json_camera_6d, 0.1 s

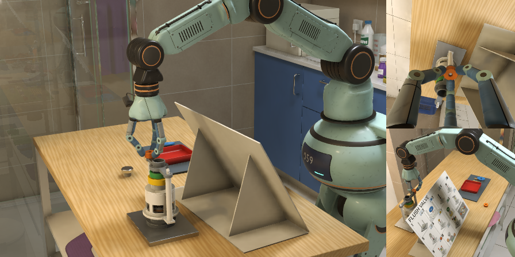R -111 57 1504, 2 95 30, 98 -9 19, 23, tips 0 -19 146, 17 10 146, -17 10 146. Base. Camera 695, -2 -95 -30
{"arm": {"position": [-0.111, 0.057, 1.504], "rotation": [-0.207, -0.291, 0.934, 0.978, -0.085, 0.191], "gripper": 0.023, "thumb": [0.000, -0.019, 0.146], "index": [0.017, 0.010, 0.146], "middle": [-0.017, 0.010, 0.146]}, "base": [0.000, 0.000, 0.000]}

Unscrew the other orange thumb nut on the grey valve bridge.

{"arm": {"position": [-0.111, 0.057, 1.504], "rotation": [-0.068, -0.300, 0.951, 0.997, -0.043, 0.057], "gripper": 0.029, "thumb": [0.000, -0.022, 0.146], "index": [0.020, 0.012, 0.146], "middle": [-0.021, 0.012, 0.146]}, "base": [0.000, 0.000, 0.000]}
